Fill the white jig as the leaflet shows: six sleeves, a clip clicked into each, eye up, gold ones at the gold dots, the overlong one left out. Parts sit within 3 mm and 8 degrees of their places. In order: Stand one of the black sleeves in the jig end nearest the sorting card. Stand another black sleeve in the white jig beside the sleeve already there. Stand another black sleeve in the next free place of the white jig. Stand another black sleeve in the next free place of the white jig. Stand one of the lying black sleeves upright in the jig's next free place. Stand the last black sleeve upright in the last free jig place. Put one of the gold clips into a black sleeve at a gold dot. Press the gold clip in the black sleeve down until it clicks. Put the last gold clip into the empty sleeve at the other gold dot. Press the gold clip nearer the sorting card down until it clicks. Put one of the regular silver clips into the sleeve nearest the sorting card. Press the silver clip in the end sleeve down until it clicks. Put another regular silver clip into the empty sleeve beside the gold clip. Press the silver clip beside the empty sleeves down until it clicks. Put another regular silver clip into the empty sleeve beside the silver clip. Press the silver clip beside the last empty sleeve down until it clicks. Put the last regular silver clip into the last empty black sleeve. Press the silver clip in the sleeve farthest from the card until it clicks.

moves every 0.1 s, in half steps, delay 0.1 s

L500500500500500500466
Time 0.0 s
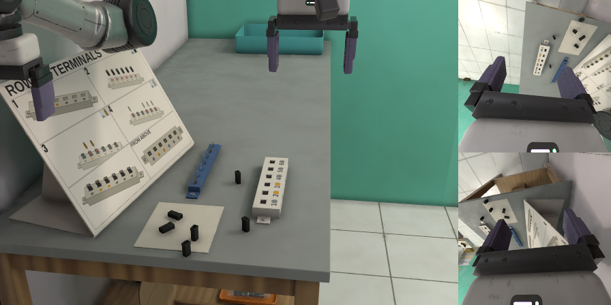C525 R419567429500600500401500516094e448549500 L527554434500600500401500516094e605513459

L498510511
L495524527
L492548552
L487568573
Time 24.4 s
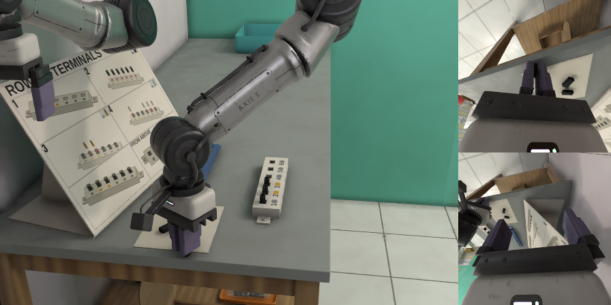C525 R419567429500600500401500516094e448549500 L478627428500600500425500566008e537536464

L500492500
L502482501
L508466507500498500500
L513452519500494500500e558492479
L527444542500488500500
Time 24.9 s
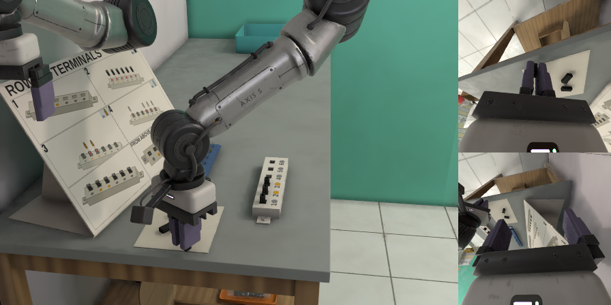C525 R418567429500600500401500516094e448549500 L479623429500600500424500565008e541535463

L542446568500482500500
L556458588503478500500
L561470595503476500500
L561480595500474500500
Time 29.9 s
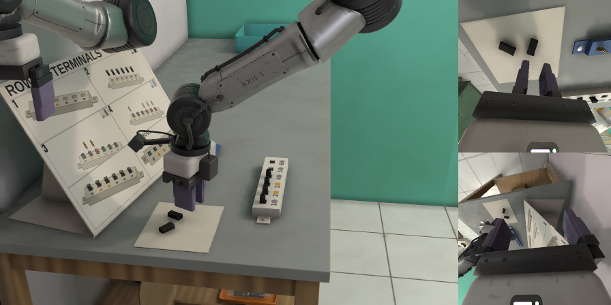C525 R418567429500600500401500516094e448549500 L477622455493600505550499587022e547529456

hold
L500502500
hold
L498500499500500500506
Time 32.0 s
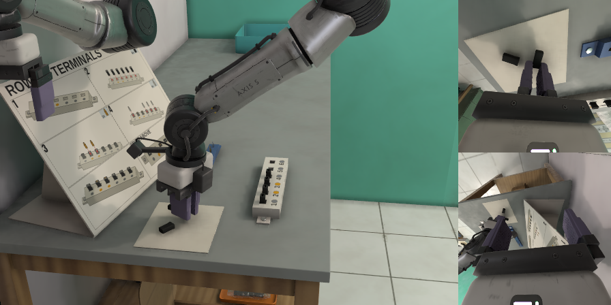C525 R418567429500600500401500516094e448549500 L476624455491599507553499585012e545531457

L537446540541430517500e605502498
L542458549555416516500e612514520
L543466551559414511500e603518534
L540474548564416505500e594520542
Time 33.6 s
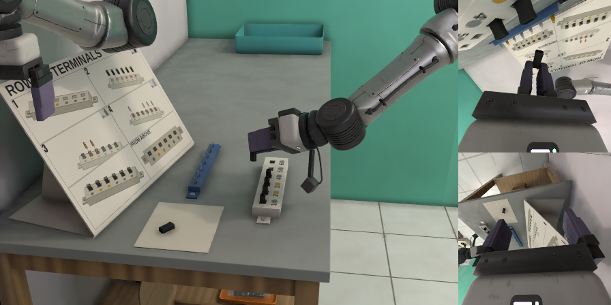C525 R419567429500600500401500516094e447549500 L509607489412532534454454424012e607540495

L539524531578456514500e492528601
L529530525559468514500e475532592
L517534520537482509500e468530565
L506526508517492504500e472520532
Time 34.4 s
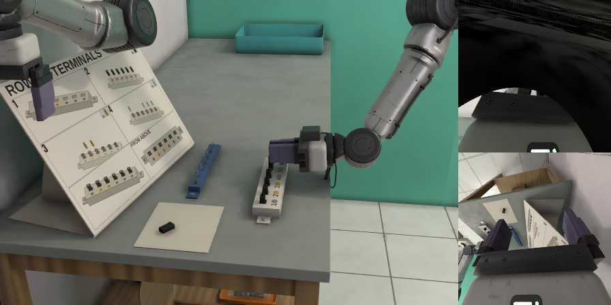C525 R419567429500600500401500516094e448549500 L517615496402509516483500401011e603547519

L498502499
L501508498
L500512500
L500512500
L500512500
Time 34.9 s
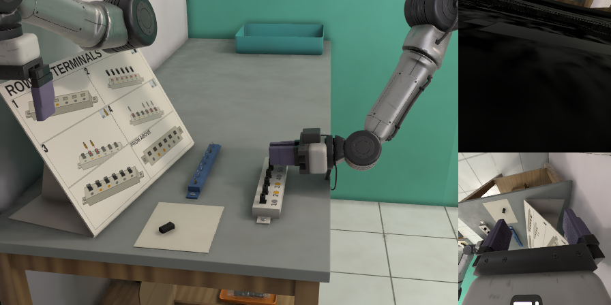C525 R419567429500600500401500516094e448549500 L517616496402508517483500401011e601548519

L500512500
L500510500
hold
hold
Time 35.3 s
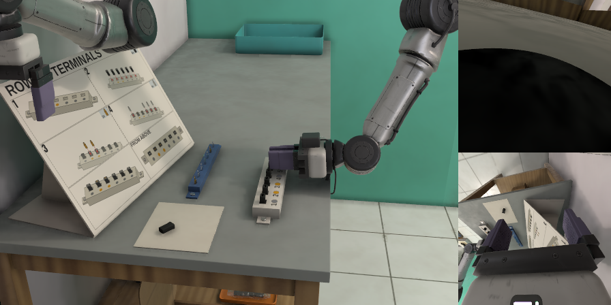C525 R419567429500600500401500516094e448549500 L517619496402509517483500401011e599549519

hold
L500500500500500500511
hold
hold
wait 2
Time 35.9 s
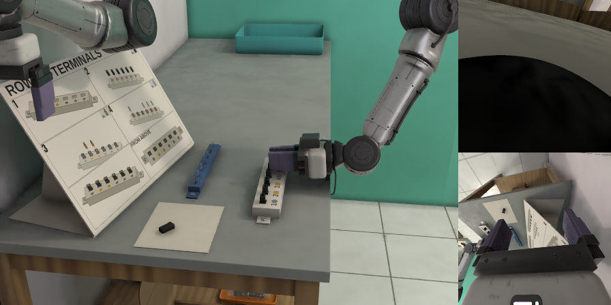C525 R419567429500600500401500516094e448549500 L517619495402509517483500401019e599549519

hold
L500492500
L500478500e514494515
L491472492490506494506e519490506
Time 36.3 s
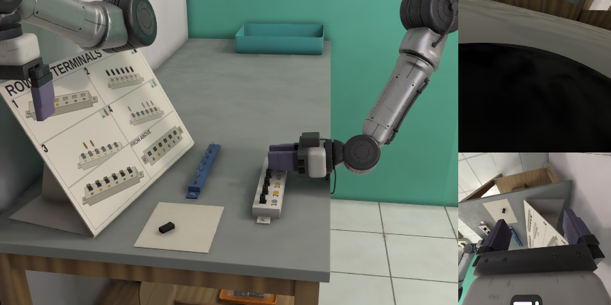C525 R418567429500600500401500516094e448549500 L516618495402509517483500401022e600549519

L473476479473518482500e519486475
L455484461451534474500e511486430
L442496447435548468500
L436502442426558470500
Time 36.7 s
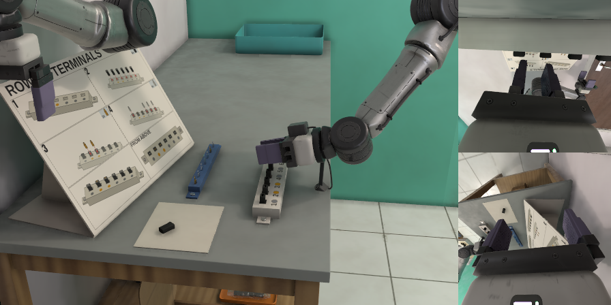C525 R419567429500600500401500516094e447549500 L508614489411533531460474412028e602546507

L438506441424566474500
L439508442425570477500
L440510440424570481500
L440512440425572483500
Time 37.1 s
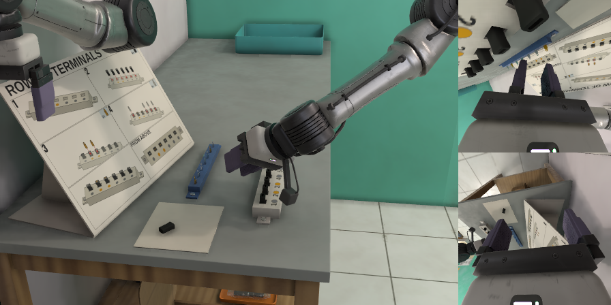C525 R419567429500600500401500516094e448549500 L497615478434563541425450457028e594544488

L442514439425572483500
L441516433426570481500
L441518430427570474500
L440518432431566469500e383476443
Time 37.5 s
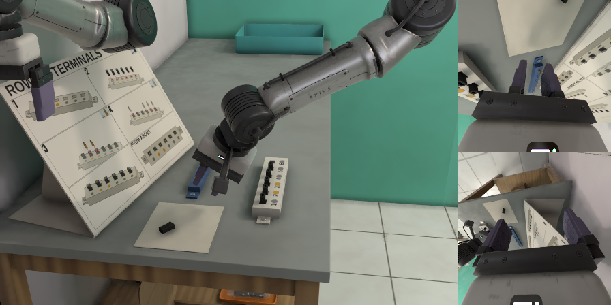C525 R419567429500600500401500516094e448549500 L483619463467592522415461536028e569540468

L442520436439560466500
L455522448454546468500
L472522465473528476500
L489518482486514485500
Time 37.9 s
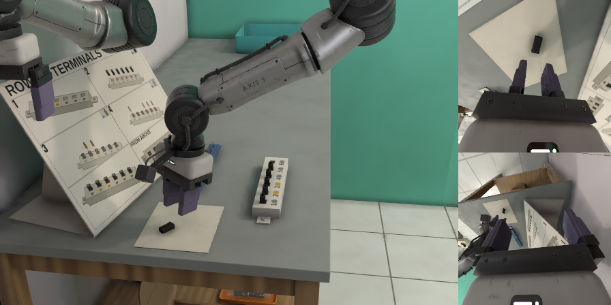C525 R418567429500600500401500516094e448549500 L473622452490599497429494570028e551537463

L497510495
hold
hold
hold
hold
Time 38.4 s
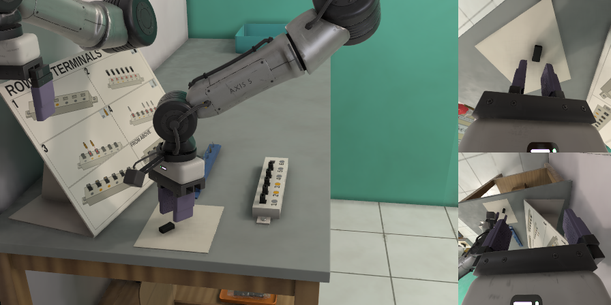C525 R419567429500600500401500516094e447549500 L472624451494600494431500573028e545536463

L500508500
L499516502500498500500
L499524502
L499524502500500500472
L500514500
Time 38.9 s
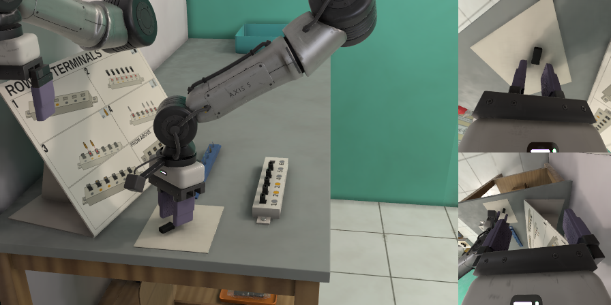C525 R419567429500600500401500516094e448549500 L472627451494600494431500572028e543538465

L502504501
hold
hold
hold
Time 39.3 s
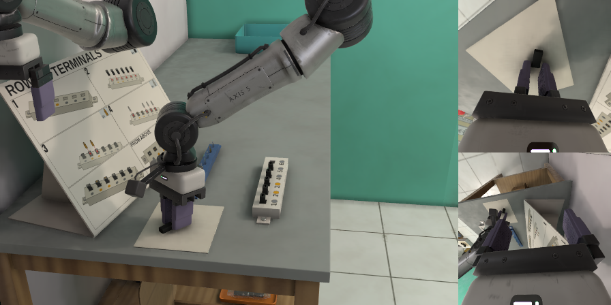C525 R419567429500600500401500516094e448549500 L472629451494600494431500572013e542538466

hold
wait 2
L498492499
L500480500502498501500
L508460509505492507500
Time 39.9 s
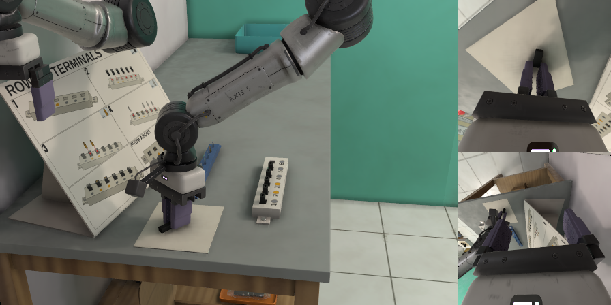C525 R419567429500600500401500516094e448549500 L472629451494600494431500572011e542538466

L519446521514484515500e567490478
L537442546532468525500
L553442564551450533500
L562452578563440534500
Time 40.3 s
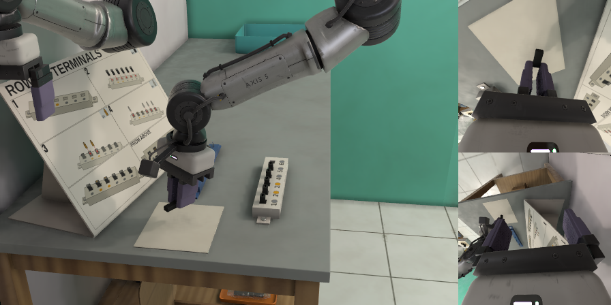C525 R418567429500600500401500516094e448549500 L476618456484599503423485562011e556537463

L561462579567434529500
L558472577570432523500e612512560
L558478574572432520500
L559482570572432518500
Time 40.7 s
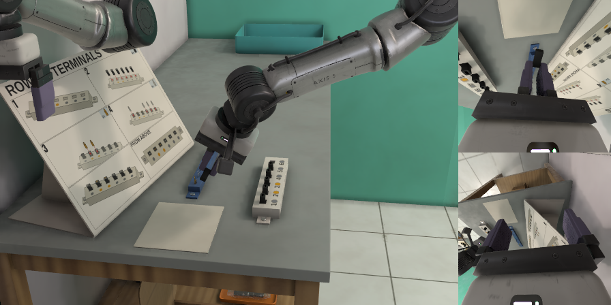C525 R418567429500600500401500516094e447549500 L488610472455583532413451507011e583540473

L559486570572432518500
L559492570572432518500
L561496567572434520500
L563502565573436523500
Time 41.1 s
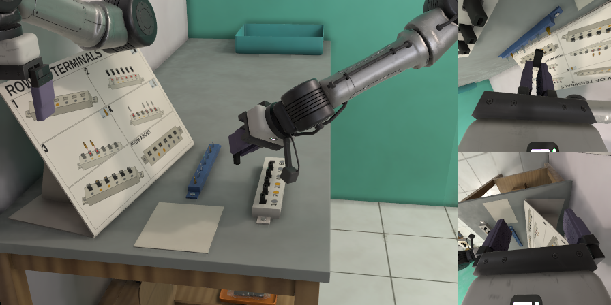C525 R418567429500600500401500516094e447549500 L501606486428556540432455442011e602541491

L563512565571438528500
L558524561565448532500
L550534552555460532500
L533536532534476522500
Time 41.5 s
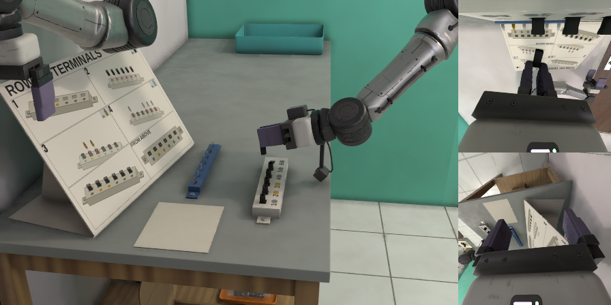C525 R419567429500600500401500516094e447549500 L514608499406523525471486405011e609543518

L517532514516488512500
L505520504
hold
hold
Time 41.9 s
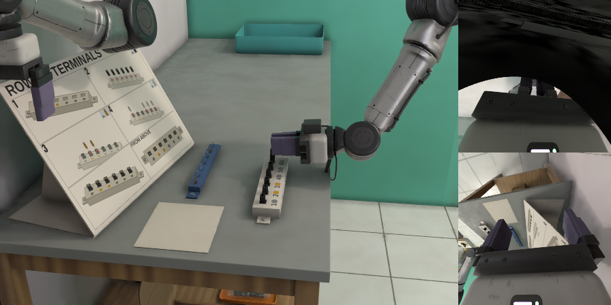C525 R418567429500600500401500516094e448549500 L518615504402508517483499401011e604546526

hold
L500502500
L500506500
L500510500
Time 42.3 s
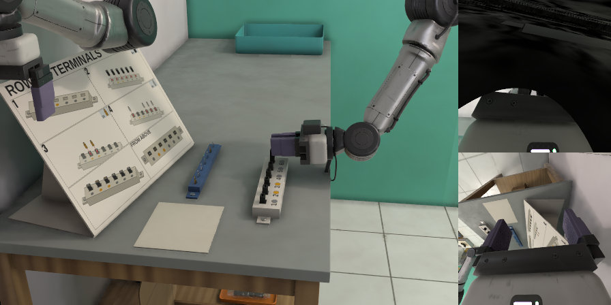C525 R419567429500600500401500516094e448549500 L518615504402509517483499401011e604546526

L500512500
L500512500
L500512500
L498510499
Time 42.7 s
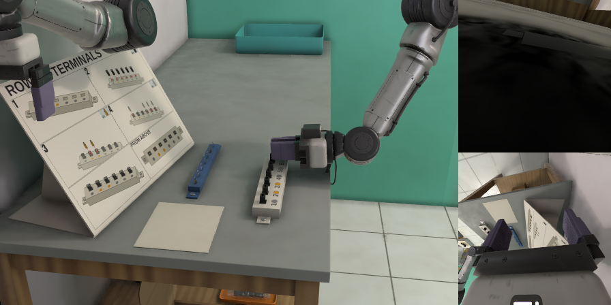C525 R419567429500600500401500516094e448549500 L518617504402509517483500401011e602547526

L498506499
L500504500501500498500
hold
hold
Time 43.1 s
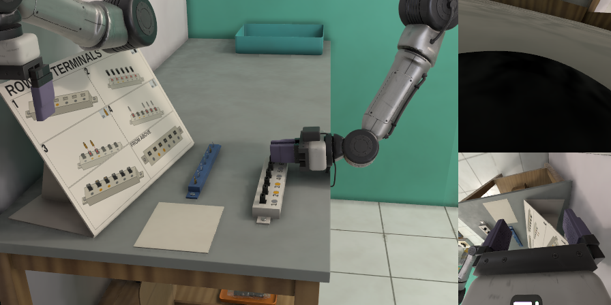C525 R419567429500600500401500516094e448549500 L518619504402509517483500401011e601548526

L502500501500500500511
hold
hold
hold
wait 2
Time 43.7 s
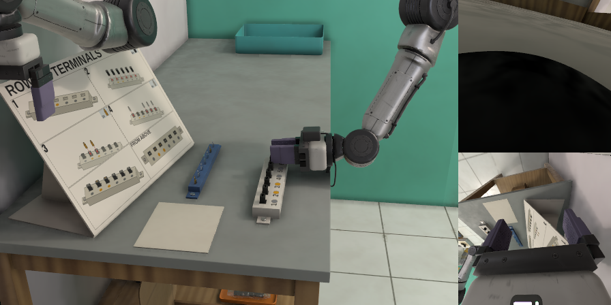C525 R419567429500600500401500516094e448549500 L518619504402509517483500401022e601548526

L498496499
L498482499
L495474503494506495490
L481476513483518480500
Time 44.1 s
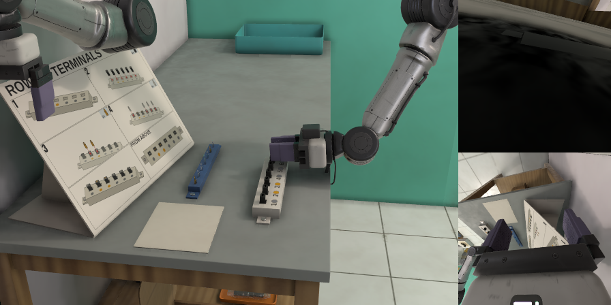C525 R418567429500600500401500516094e448549500 L518616504402509517483500401022e602547526

L465486522471530467500
L455494527461542463500
L454502529456552462500
L459504526457552468500
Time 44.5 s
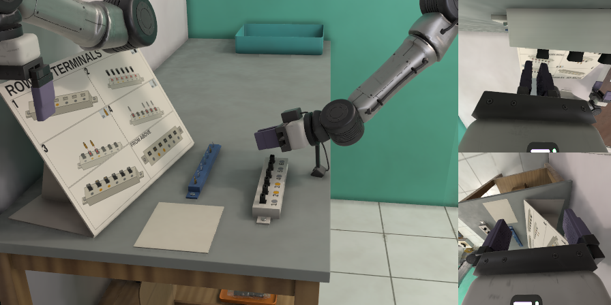C525 R419567429500600500401500516094e447549500 L510614509414537535458485411012e608544517

L463504521457548473500e468492390
L466504524457548476500
L463506521453550478500
L462508520450550478500
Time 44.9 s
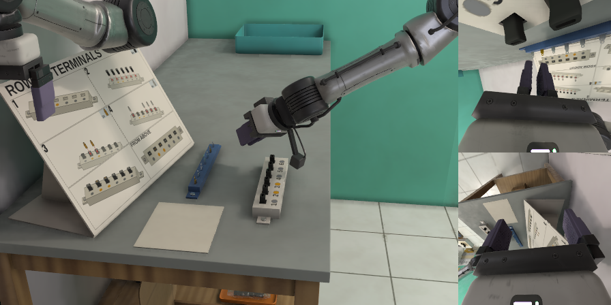C525 R419567429500600500401500516094e447549500 L502615514438565545426471439012e602542496

L459510520447550475500
L455512519440552469500
L449514516434554464500
L449514514436550461500
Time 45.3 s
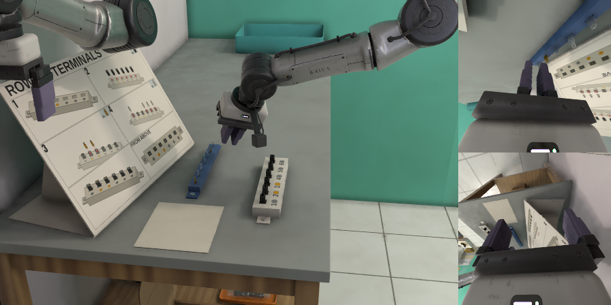C525 R419567429500600500401500516094e448549500 L494617518469590531405473484012e587548493

L455514512446540461500
L471514509464526469500
L483512507479516479500e435508505
L495508503491508489500
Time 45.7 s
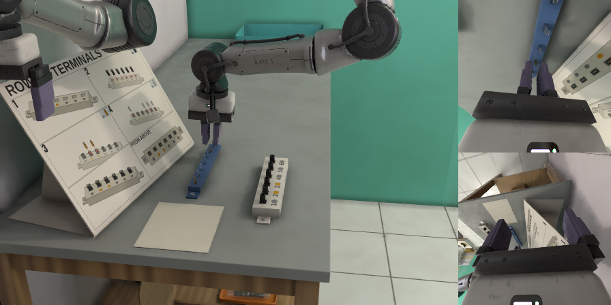C525 R418567429500600500401500516094e448549500 L485620521498600501401498516012e561555495

hold
hold
hold
L499506502
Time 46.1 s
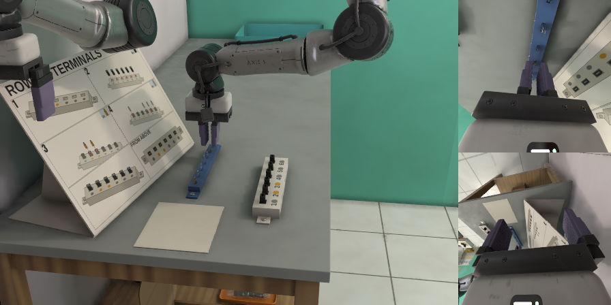C525 R419567429500600500401500516094e447549500 L485621521500600500401500517012e560555494

L500514500
L500520500
L500520500
L500514500
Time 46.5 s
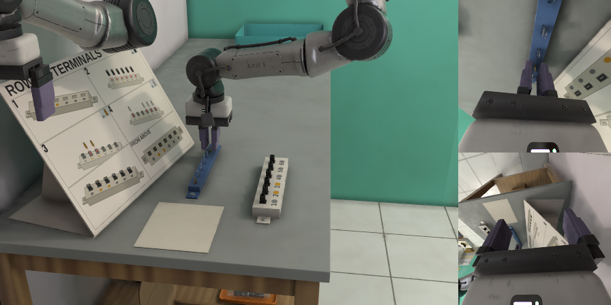C525 R419567429500600500401500516094e447549500 L485624521500600500401500517012e559555495

hold
hold
L500500500500500500488
hold
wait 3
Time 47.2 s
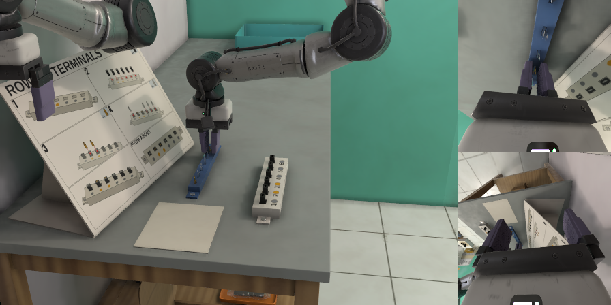C525 R419567429500600500401500516094e448549500 L485625521500600500401500517012e559555496

hold
L500498500
L500484500
L503470497
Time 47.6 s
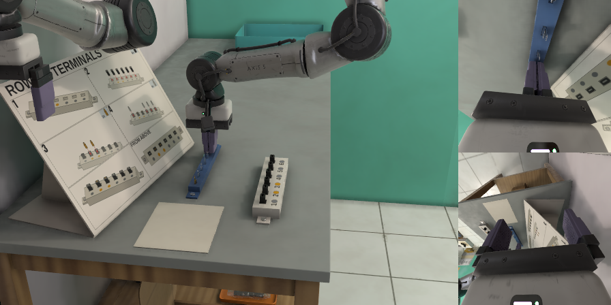C525 R419567429500600500401500516094e448549500 L485625521500600500401500517001e559555496

L513464482
L527466463e530486465
L544472437e548478451
L555478418e560470446
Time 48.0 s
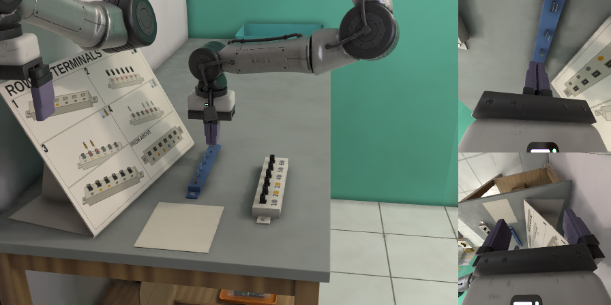C525 R418567429500600500401500516094e448549500 L487618517500600500401499517001e563554492

L563484409e567466447
L564488408e568462453
L564494408e564460457
L565498410e560458462
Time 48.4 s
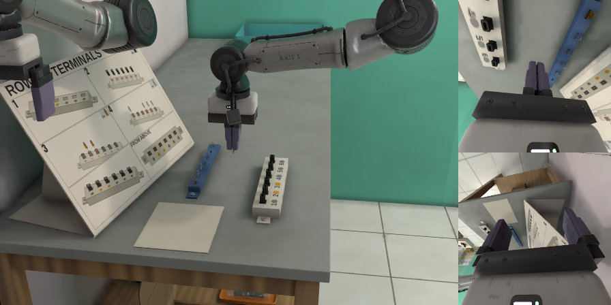C525 R419567429500600500401500516094e448549500 L500614499500600500401500517001e577547481

L557504419
L546508434
L531512455
L518512473
